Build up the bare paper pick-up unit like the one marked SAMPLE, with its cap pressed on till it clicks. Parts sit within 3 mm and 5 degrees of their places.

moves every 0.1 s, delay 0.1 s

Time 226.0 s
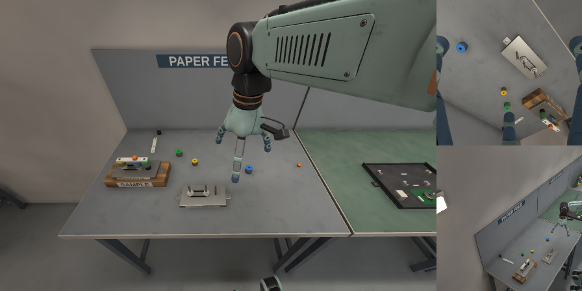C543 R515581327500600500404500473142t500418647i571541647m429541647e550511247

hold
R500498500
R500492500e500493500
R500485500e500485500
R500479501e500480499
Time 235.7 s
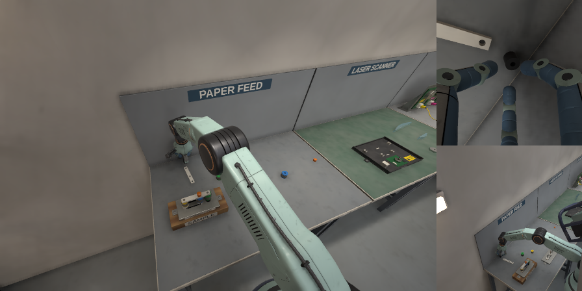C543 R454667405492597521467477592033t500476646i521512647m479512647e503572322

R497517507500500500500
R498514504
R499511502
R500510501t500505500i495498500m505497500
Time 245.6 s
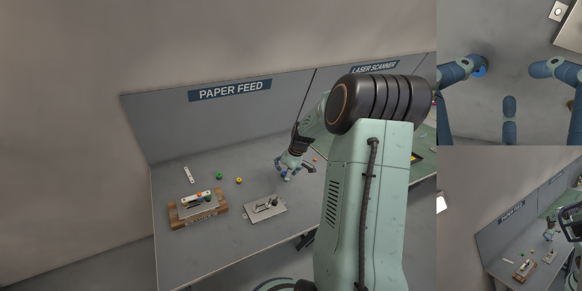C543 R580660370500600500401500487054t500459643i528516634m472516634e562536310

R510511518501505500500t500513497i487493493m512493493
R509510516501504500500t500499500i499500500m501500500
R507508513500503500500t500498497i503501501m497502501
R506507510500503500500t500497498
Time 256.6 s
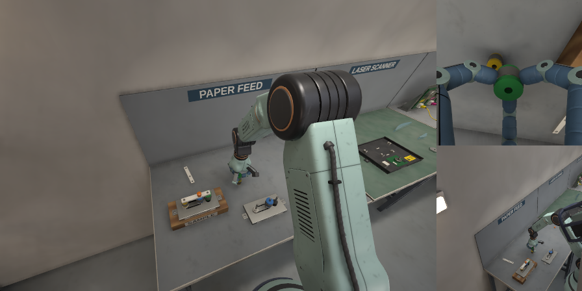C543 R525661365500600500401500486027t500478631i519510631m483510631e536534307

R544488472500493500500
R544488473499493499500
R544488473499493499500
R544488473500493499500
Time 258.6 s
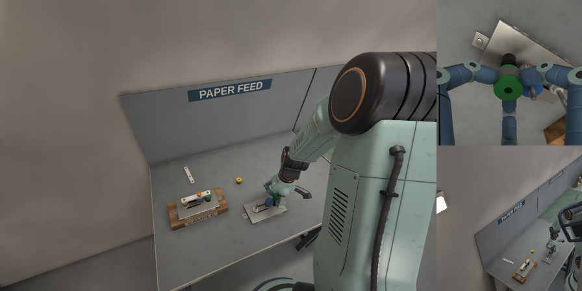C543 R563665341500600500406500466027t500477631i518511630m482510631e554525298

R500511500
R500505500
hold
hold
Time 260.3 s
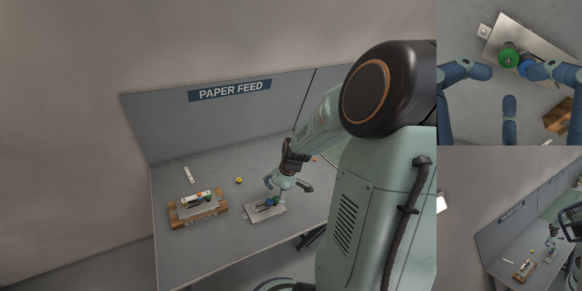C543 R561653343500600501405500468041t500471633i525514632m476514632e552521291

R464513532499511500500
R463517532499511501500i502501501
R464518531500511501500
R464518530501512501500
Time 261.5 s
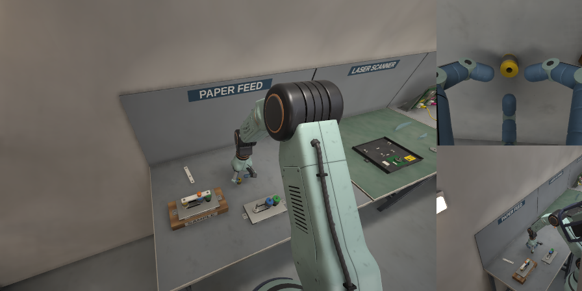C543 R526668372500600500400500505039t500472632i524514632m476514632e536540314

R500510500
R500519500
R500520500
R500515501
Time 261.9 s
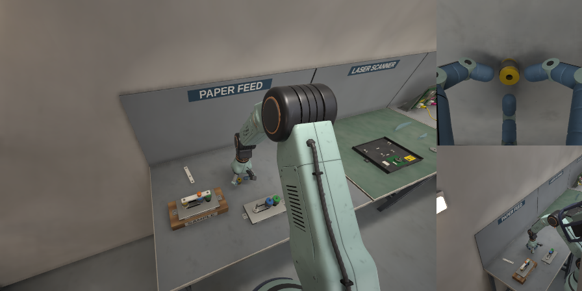C543 R526673372500600500400500505039t500472632i524514632m476514632e536542316

R500512500
R500509500t500506500i495497500m505497500
R500506500i491495500m508495500
R500503500i496498500m504498500
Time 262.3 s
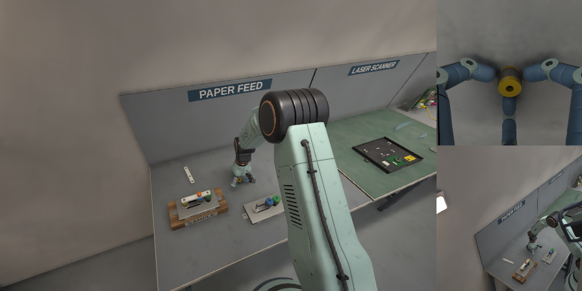C543 R526678372500600500400500505033t500476632i522512632m479512632e536546319

R500501500t500503500i496498500m504498500
Ri497499500m503498500
Rt500503500
Rt500502498i495497497m505497497
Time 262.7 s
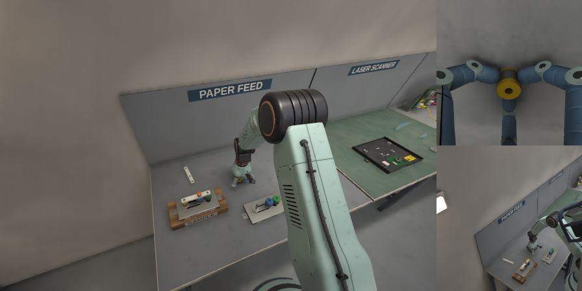C543 R526679372500600500400500505024t500479633i517510633m483510633e535546319

Rt500510493i485491488m515492488
Rt500517488i477486479m523487479
R500498500m522488481
R500486499i479487481
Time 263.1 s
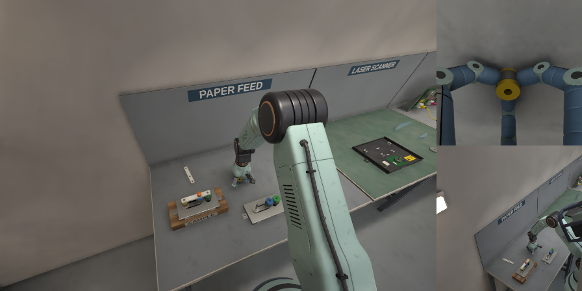C543 R526679372500600500400500505021t500480631i515509631m483508631e535546319

R501474496500501500500t500515489i480487482m523490482
R505468485500504500500t500515490i482487484m522491483
R510468473500507500500t500514491i483487485m522492484
R513473465499510500500m521492485
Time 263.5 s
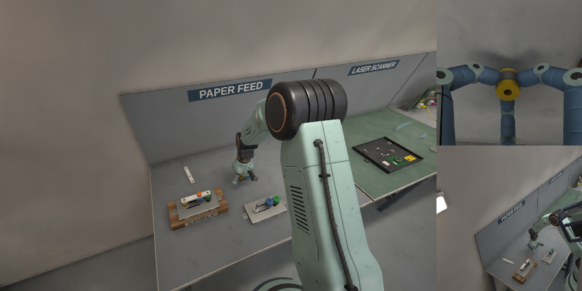C543 R528667368500600501400500509021t500481631i514510631m483507631e537539313

R515479460499512500500t500513491i484487486
R516482458499512500500t500512492i484488487m520493486
R516482457499512500500
R516482457499513500500i485488487m519493487
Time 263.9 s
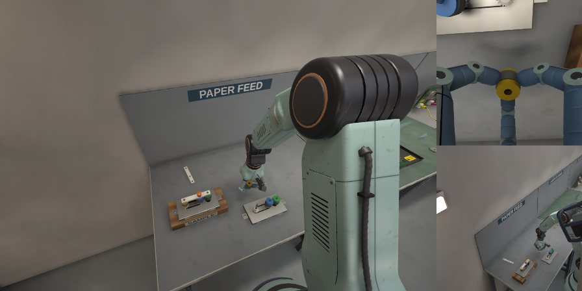C543 R534658350500600500403499526021t500481631i515510631m483508631e541527299

R515482459499512500500
R512486467499509499500
R508491477499506499500
R504496489499503500500t500511493i485488488
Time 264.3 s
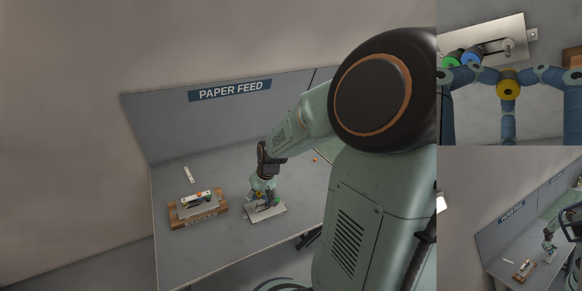C543 R540651335500600500409500541021t500481631i515509631m483508631e544518284

Rm519494488
hold
hold
R499510500
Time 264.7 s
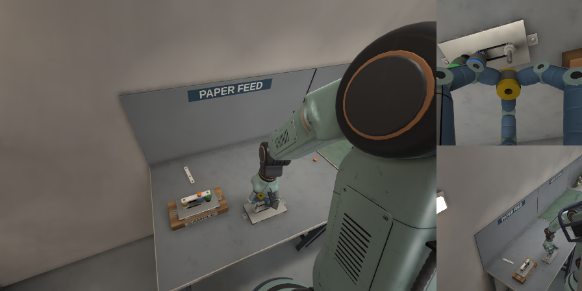C543 R541650333500600500409500542021t500481631i516509632m484508632e544517281

R499521500
R499523501i485489488m517493488
R499518501i486489488m516493489
R500515500t500510494
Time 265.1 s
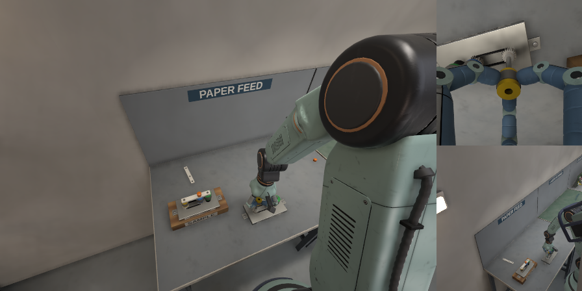C543 R540658333500600499409500542021t500480632i516508632m484509632e544520287

R500514500
R500518500i485490488
R500521501
R500519500
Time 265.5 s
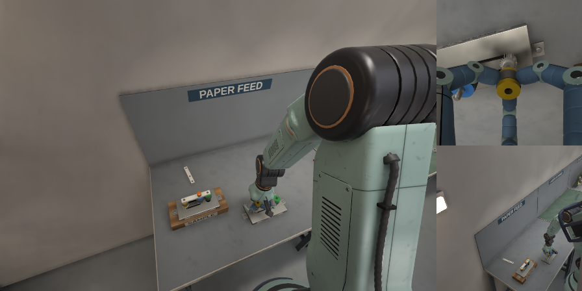C543 R540665333500600499409500542021t500480632i516508632m485509632e543523294

R500512500
R500506500
hold
hold
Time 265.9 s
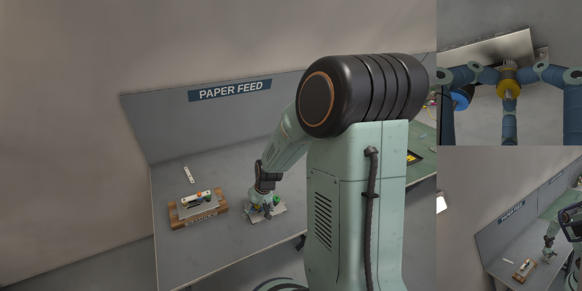C543 R540670333500600500409500542021t500480632i516508632m485509631e543526299

R500501500t500506497i491495495m509496495
R500500500t500501500i499500500m501500500
Rt500498500i502501500m498501500
Rt500495500i504502500m496502500
Rt500493501i506503500m494504500
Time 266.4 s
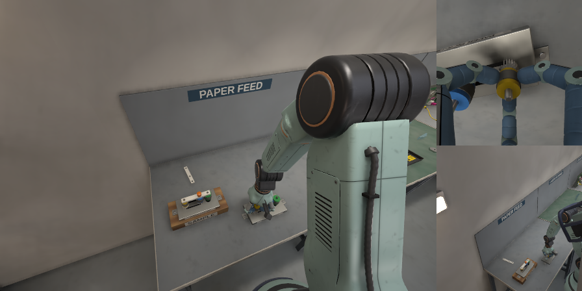C543 R540669333500600500409500542025t500479632i518509632m483510632e543526298

Ri506504500m494503500
R500498500t500498500i503503500
R500487500m498501501
R500473500t500501500
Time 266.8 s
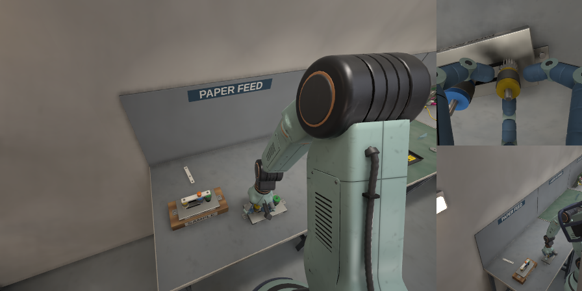C543 R540669333500600500409500542037t500473632i523513632m477513632e543526298

R498462501500503500500
R494458505500506500500t500498500i502501500m499501500
R482471516500516500500t500498500
R470489528500527500500
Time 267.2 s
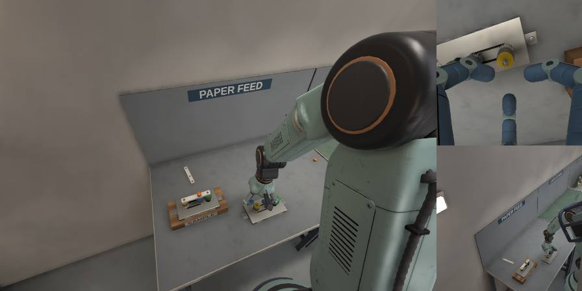C543 R538653335500600500413500549039t500472632i524514632m476514633e543519286

R463503534499533500500
R461507536500535501500
R461508535500535501500
R461508533500535501500
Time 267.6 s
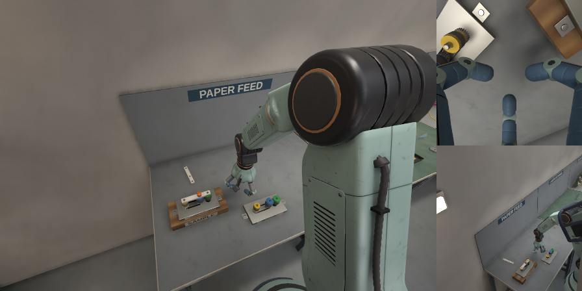C543 R522654349500600500447500585041t500472632i525514632m476514633e537523292

R460509532501536501500
R459509530501535501500
R458508528500535501500
R457508527500535501500
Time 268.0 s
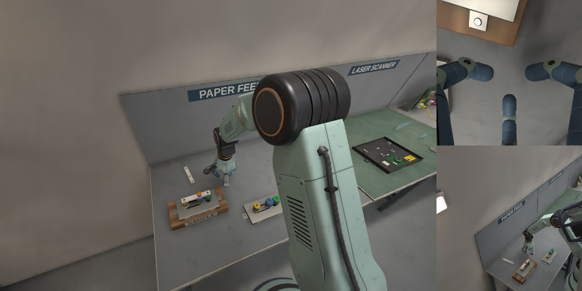C543 R504657363500600500497501600041t500472632i525514632m476514633e529532303

R455508526501535500500
R454509524501536500500
R454509522501535501500
R454508522500535501500
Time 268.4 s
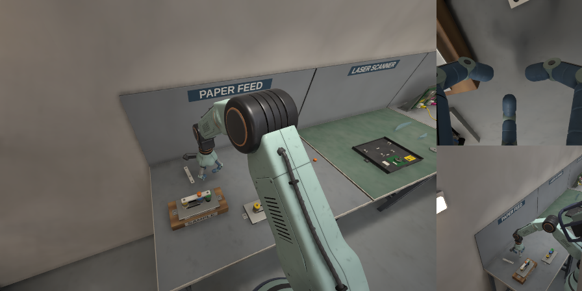C543 R485661374501600500548500588041t500472632i525514632m476514633e518544311

R454509521500535501500
R454511520501534501500
R466514515501525501500
R482518508501514501500
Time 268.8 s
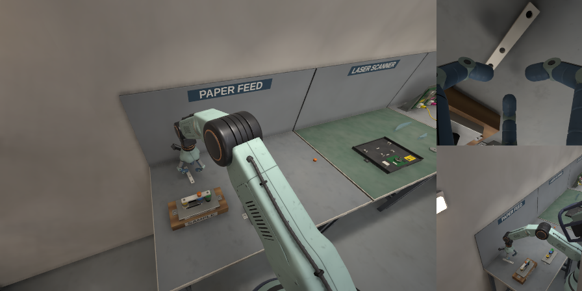C543 R465666383501600500585500553041t500472632i525514632m476514633e507559317

R494514504
hold
R500501500500500500500
hold
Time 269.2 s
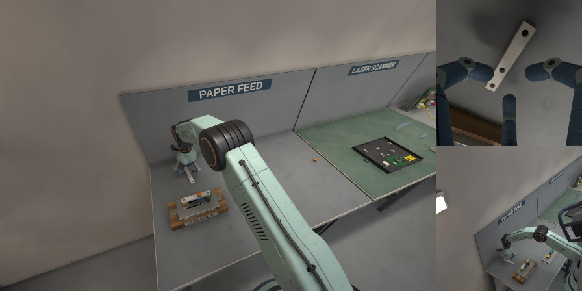C543 R462670384500600500588500547041t500472632i525514632m476514633e504566320

R500500500
hold
hold
R500510501
R500519501
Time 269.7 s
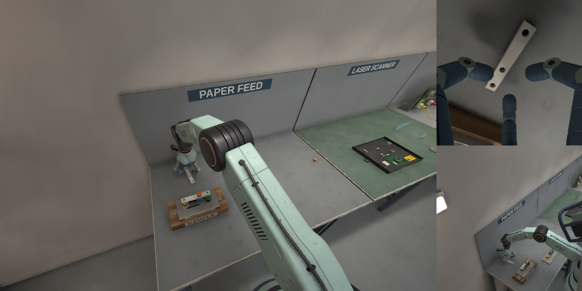C543 R462670384500600500589500547041t500472632i525514632m476514633e504566320

R500520501
R500516501
R500513501
R500511500t500507500i495498500m505497500
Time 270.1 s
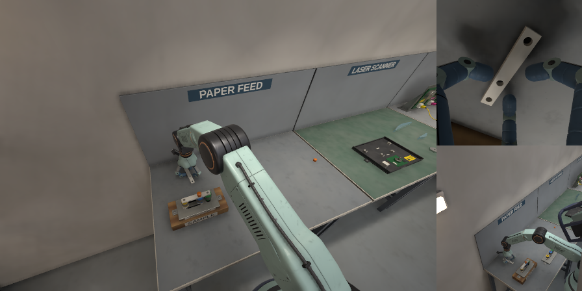C543 R462679385500600500589500547041t500472632i525514632m476514633e503571321

R500507500t500513500i490494500m510494500
R500503500i490494500m510494500
Rt500500499i498499500m502499500
Rt500498498i499499498m501498498
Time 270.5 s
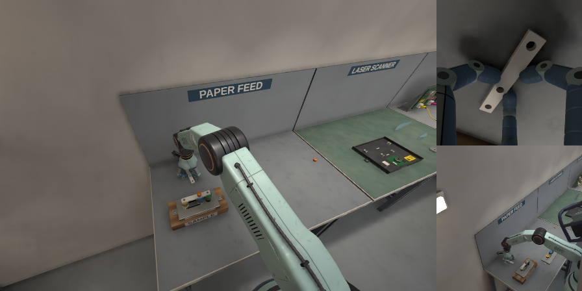C543 R462681385500600500589500547025t500481634i518511633m482511633e503572322

Rt500501497i497497496m503497496
Rt500503497i496497496m504496496
Ri497497498
R500500500t500505498i497497498m504497498
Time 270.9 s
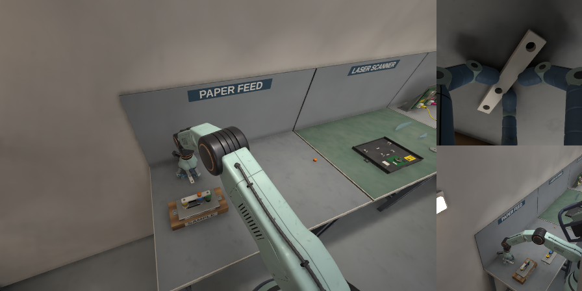C543 R462681385500600500589500547023t500479631i516510630m484509630e503573322

Rt500505499i498497499m503497499
Rt500504500i499497500m502497500
R500497500m501497500
R502485499500499500500m500497500
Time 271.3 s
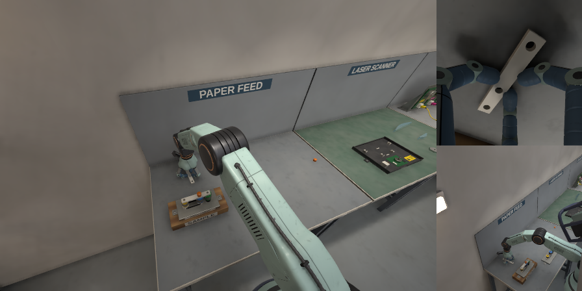C543 R462681385500600500589500547022t500479632i516510631m485510631e503573322

R507472498500497500500t500503498i500497499
R522469493500491500500
R538474487500484500500m500497499
R548482484500480500500i500497499m499497499
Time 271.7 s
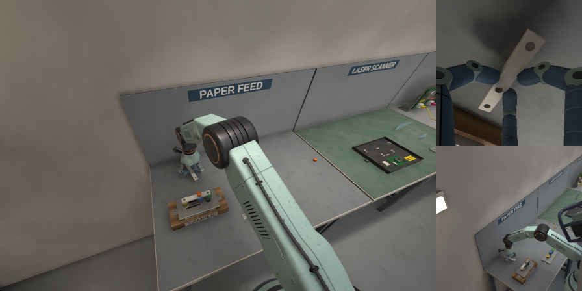C543 R469670383500600500583500555022t500479632i516510631m485509632e506563320

R550489483500478500500
R551492483500478499500
R551492482499478499500i501497499
R551492481499477499500i501497500
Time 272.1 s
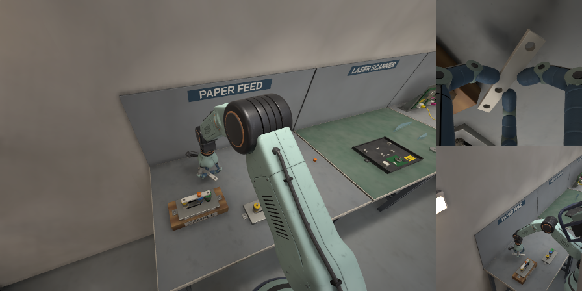C543 R491665375500600501561500579022t500479632i516509631m484509632e518547315

R550492479500477499500
R548491477500478499500
R548491475499478499500
R547492474499478499500
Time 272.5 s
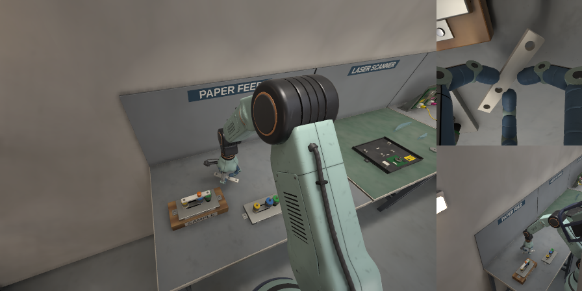C543 R512661366499600501531499595023t500479632i517509632m484509631e529536308

R546492472500478499500
R546491470500477499500
R545491469499477499500
R544492469499478499500
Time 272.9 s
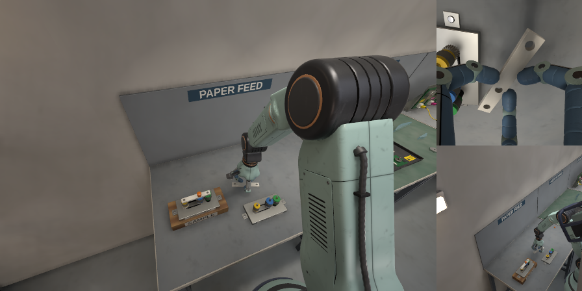C543 R533657353499600501498499600023t500479632i517509632m484509631e539527299

R542493470500479499500
R534494476500482499500
R524495483499487499500
R513497492
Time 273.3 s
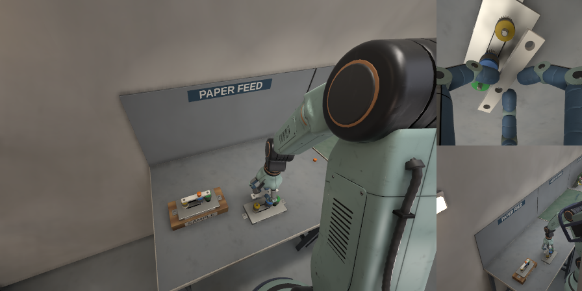C543 R549654341499600501469499595023t500479632i517509632m484509631e547521290

hold
R500500500500499500500
hold
hold
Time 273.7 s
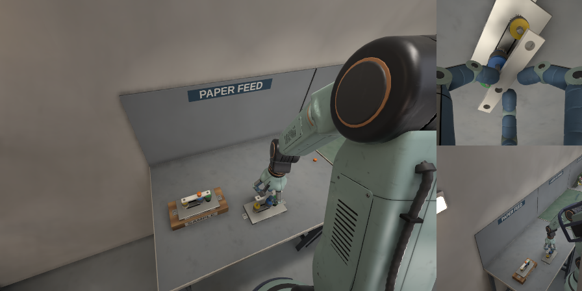C543 R551654340500600500466500594023t500479632i517509632m484509631e548520288

R501508498501500500500
R502516495502500501500
R501516496
R500512498
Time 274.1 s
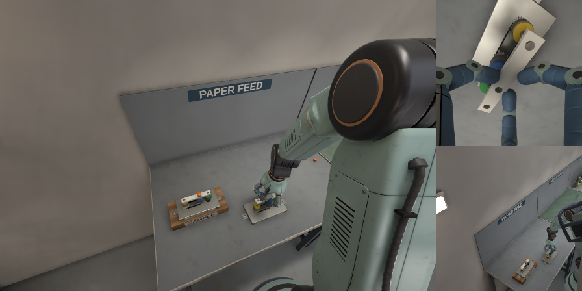C543 R551658339499600502466498594023t500479632i517509632m484509631e548521290

R500510499
R500510500
R500510500
R500509500
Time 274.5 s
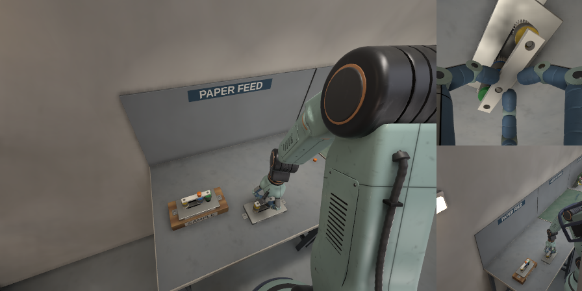C543 R551663338499600502466498594023t500479632i517509632m484509631e549523294

R500505500
R500502500
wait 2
R500499500t500502499i500499499m500499500
Rt500500501i499500500m501500500
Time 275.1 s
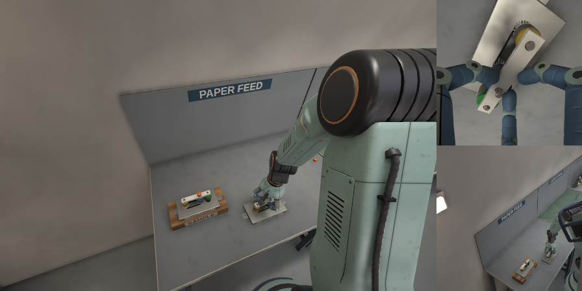C543 R551665338499600502466498594023t500479632i517509632m484509631e549524296

R500499500t500498500i502501500m498501500
Rt500496500i504502500m496502500
Rt500493500i508504500m492504500
Rt500495500m493503501
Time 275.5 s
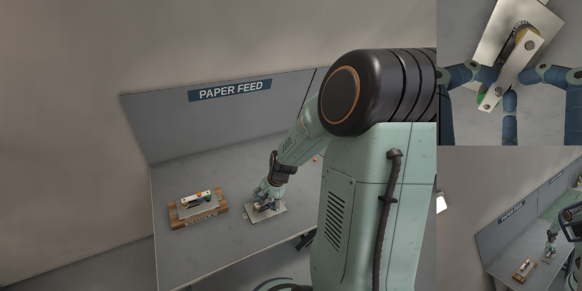C543 R551664338499600502466498594027t500477632i518510632m483510631e549524296

R500498500t500502500i500500501m499500501
R500488500
R500475500t500504500
R500463500
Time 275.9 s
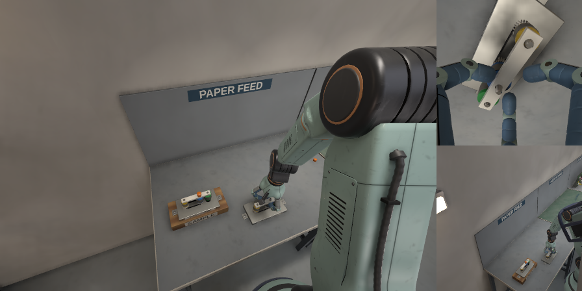C543 R551662338499600502466498594033t500475632i522512633m479512632e549523294

R500457499
R500463499
R500475500500499500500
R500487501
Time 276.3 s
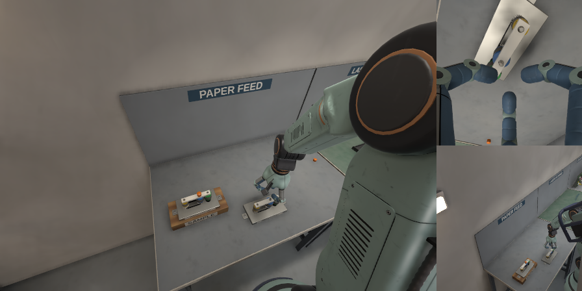C543 R551646338499600502466497594031t500477632i520512633m480512632e548516280

hold
hold
hold
hold
B500498500
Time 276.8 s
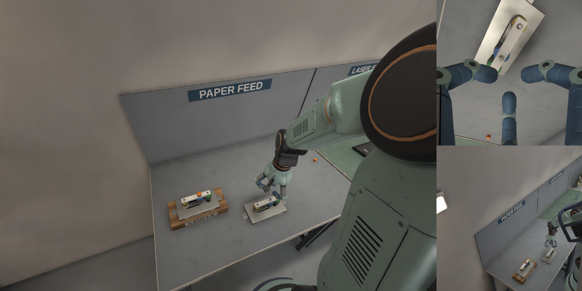C543 R551642338499600502465497594031t500477632i520512633m480512632e548515277

B499493500
B498488500
B497483500
B497478500
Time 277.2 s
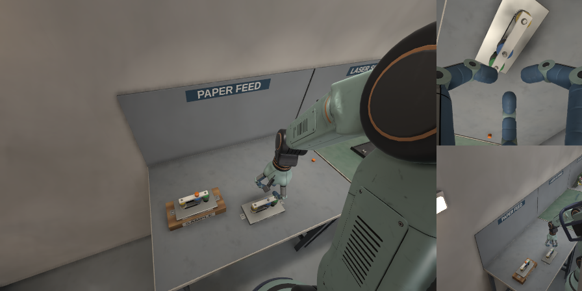C543 R551642338499600502465497594031t500477632i520512633m480512632e547515277

B496474500
B495471500
B495468500
B495466499
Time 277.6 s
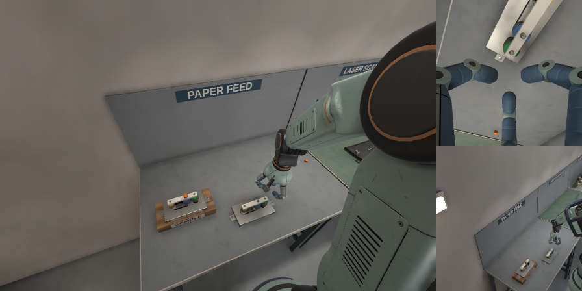C543 R551642338499600502465497594031t500477632i520512633m480512632e546515277

B495465499
B494463500
B494463500
B494464500
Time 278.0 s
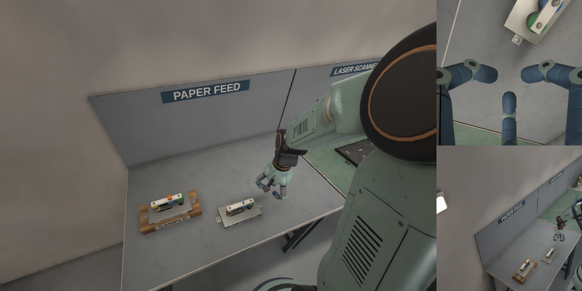C543 R551642338499600502465497594031t500477632i520512633m480512632e548515277

B495465500
B495467500
B496470500
B496474500
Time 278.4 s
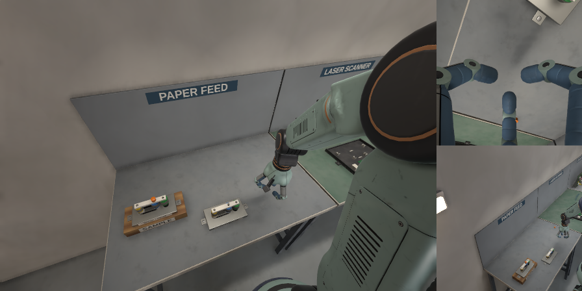C543 R551642338499600502465497594031t500477632i520512633m480512632e546515277

B497478500
B497483500
B498488500
B499492499
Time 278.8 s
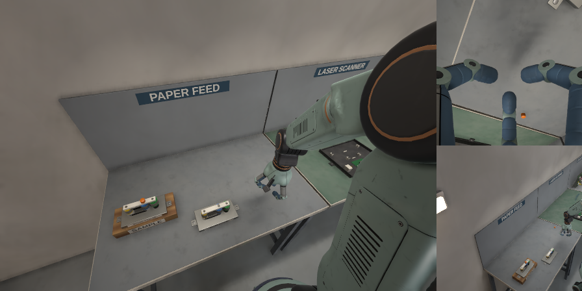C543 R551642338499600502465497594031t500477632i520512633m480512632e547515277

hold
hold
hold
hold
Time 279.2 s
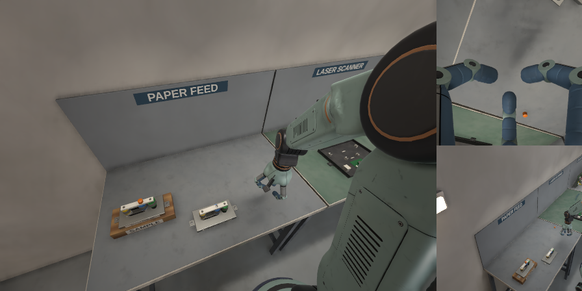C543 R551642338499600502465497594031t500477632i520512633m480512632e548515277

hold
R501501502
R506505512500497500500
R512510524500494500500
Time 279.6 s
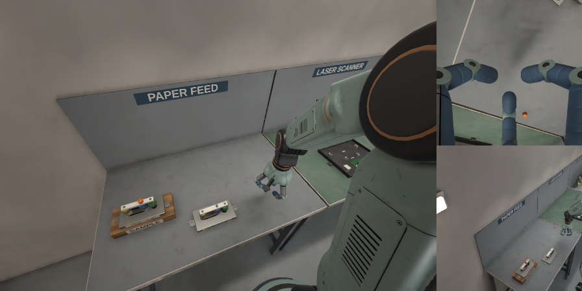C543 R552643339499600502464497593031t500477632i520512633m480512632e548516278

R518514535500492499500
R521516541500491499500
R521517542500491500500
R521517543500491500500
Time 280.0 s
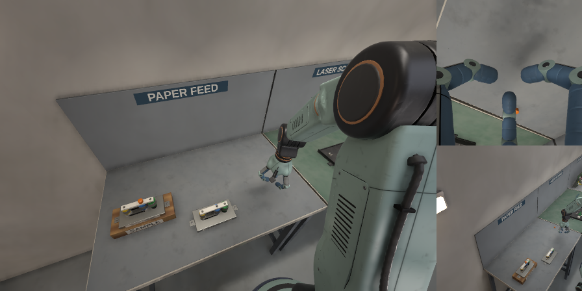C543 R559649354499600501453498588031t500477632i520512633m480512632e551522291

R521517542500491499500
R521517543501490499500
R522517543501490499500
R522517542500491499500
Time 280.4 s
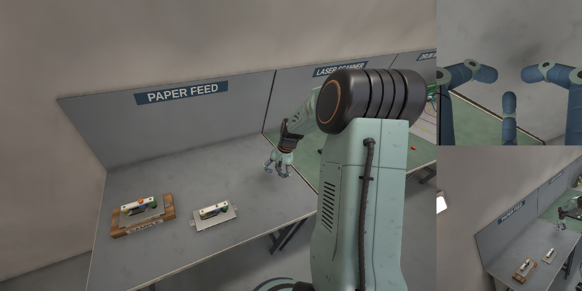C543 R569657373499600501441499581031t500477632i520512633m480512632e556533307

R521517542500491499500
R521517542501490499500
R521517542501490500500
R520516541501491500500
